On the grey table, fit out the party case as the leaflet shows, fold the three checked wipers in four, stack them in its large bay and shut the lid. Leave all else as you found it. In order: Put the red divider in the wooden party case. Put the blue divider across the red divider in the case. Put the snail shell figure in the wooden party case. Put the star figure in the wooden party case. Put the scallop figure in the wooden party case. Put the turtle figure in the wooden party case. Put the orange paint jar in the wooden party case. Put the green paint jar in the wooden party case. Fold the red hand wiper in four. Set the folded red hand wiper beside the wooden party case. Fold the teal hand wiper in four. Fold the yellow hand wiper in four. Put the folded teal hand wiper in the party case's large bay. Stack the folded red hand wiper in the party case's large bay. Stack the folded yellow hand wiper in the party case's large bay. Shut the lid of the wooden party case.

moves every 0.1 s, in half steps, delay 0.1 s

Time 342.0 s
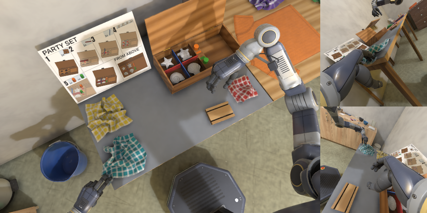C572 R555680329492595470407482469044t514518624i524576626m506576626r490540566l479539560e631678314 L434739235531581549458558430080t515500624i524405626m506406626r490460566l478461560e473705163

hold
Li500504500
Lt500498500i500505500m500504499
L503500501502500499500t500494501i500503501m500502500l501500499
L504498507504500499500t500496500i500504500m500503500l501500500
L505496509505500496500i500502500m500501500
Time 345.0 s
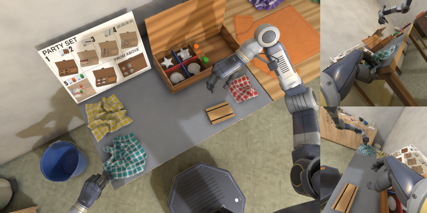C572 R555680329492595470407482469044t514518624i524576626m506576626r490540566l479539560e631678313 L439735243536572560463570439016t515468623i523437625m506437625r491460565l479461559e475708166

Li500503499m500503499r499500497l501500497
Lt500498500i500502500
Lt500500501r500500497l500500498
Lt500501501i500500501m500500501l500500498
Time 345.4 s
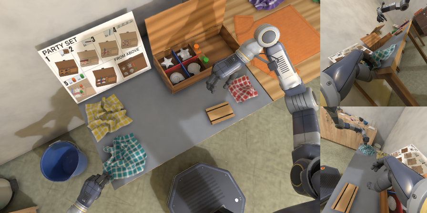C572 R555680329492595470407482469044t514518624i524576626m506576626r490540566l479539560e631678313 L439734243535574557462567436001t516459621i523443623m506443622r490460561l479461555e475708165

Lt500503502r500499497l500500498
Lt499505502i500499501m500499502l500499499
Lr499498499
Lm500500501r500499501l500499501
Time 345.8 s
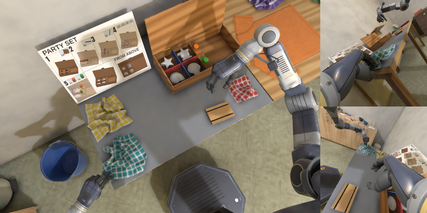C572 R555680329492595470407482469044t514518624i524576626m506576626r490540566l479539560e631678313 L439734243535574557462567436006t516463623i523442625m506442624r490459558l479460553e475708165

Li501500500r500500502l500500502
L502498499
L503496501493500504500t500501500r500500502l500500502
L504492501486500509500t500502501i500498501m500499501r500501506l501501505
L504490501483502512500t500498500i499500500m500501500r500501505l501501504
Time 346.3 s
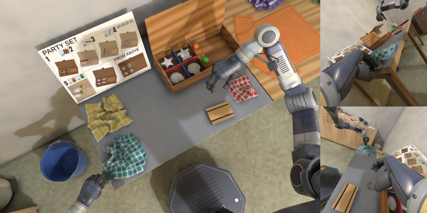C572 R555680329492595470407482469044t514518624i524576626m506576626r490540566l479539560e631678313 L439734243533577555460564434007t515465623i524442625m506442625r490459561l478460555e475708165

L504490501483500512500t501493498i499503499m500504498r500500501l501500500
L504492501486500509500t501488496i499506498m500506497r500500497
L502494499489500506500t501492498i500504499l501500497
L502494499489500506500t500494498i500503499m500503499r500500497l500500498
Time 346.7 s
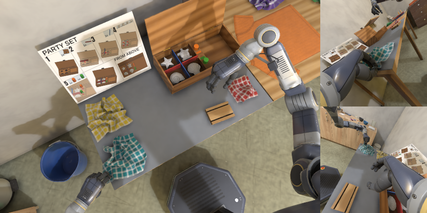C572 R555680329492595470407482469044t514518624i524576626m506576626r490540566l479539560e631678313 L439733243528585545456553427000t516457622i523445624m506446623r490460562l479460557e474706163

L504494501492500507500t500494498r500500497l500500498
L504496499495500504500i499504499m500503499l500500498
Lr500499497l500499498
Ll500499498
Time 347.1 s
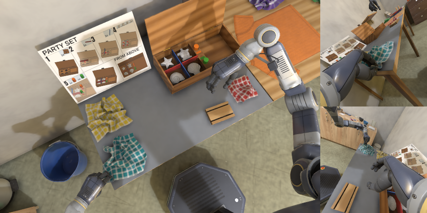C572 R555680329492595470407482469044t514518624i524576626m506576626r490540566l479539560e631678313 L439732243525588540454547425000t516457622i523445624m507447623r490459558l479460553e473705162

Lt501494498m499503499l500499498
Lt501493498r499499498l500499498
hold
Li499504499m500503499
Lm500504499r500499499
Lt501493497i499505498
hold
L502498499t501492497i500505498r500499500
L503486501497502503500e492488494
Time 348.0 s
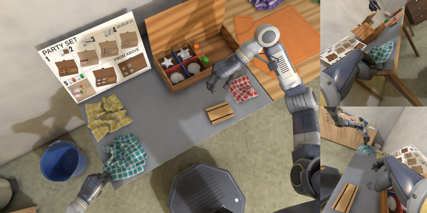C572 R555680329492595470407482469044t514518624i524576626m506576626r490540566l479539560e631678313 L439732243525588540454547425000t516457622i523445624m506448624r490457556l478458551e473705162

L506472504495502504500e485482492
L511454507493504504500
L516440510489508506500
L519436513489510506500m500504498
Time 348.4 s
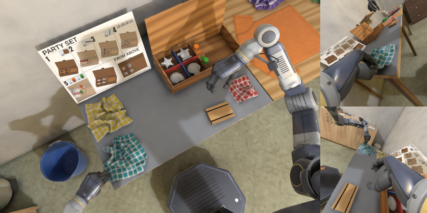C572 R555680329492595470407482469044t514518624i524576626m506576626r490540566l479539560e631678313 L440725244523591536451543424000t516457622i524446624m506448624r490457556l478458551e471702160

L522438516490512503500
L524438517490512501500e463460510
L526438517488512502500e462456512
L526440517488512502500e463456516
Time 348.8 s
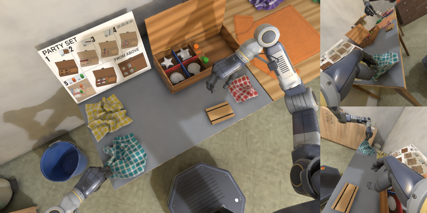C572 R555680329492595470407482469044t514518624i524576626m506576626r490540566l479539560e631678314 L445712248524594525444535425000t516457622i524446624m506448624r490457556l478458551e464694161

L524440517490512501500e465458522
L524440517490512501500e466456524
L526440515490512501500e467456527
L526440517490512501500e467454529
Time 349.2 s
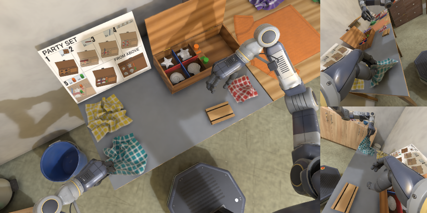C572 R555680329492595470407482469044t514518624i524576626m506576626r490540566l479539560e631678313 L450699251524596515436527428000t516457622i524446624m506448624r490457556l478458551e456685165

L528440516490512501500
L533444517490512501500
L535446518490512501500
L539450517490514501500
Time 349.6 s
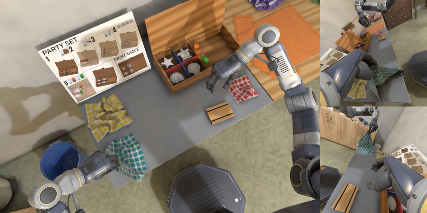C572 R555680329492595470407482469044t514518624i524576626m506576626r490540566l479539560e631678314 L456687255524597505430521432000t516457622i524446624m506448624r490457556l478458551e450675171

L545454517492514502500e482458535
L548456518494514502500e484460536
L550458518494514502500e486464542
L550458518492514502500e488464542
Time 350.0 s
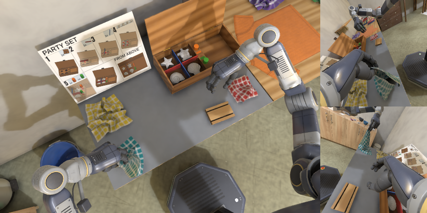C572 R555680329492595470407482469044t514518624i524576626m506576626r490540566l479539560e631678313 L466677258523597497422516439000t516457622i524446624m506448624r490457556l478458551e446666179

L550458518492514502500
L550458518492514502500
L552458517492514501500
Re496500501 L552460517492512502500e497462549
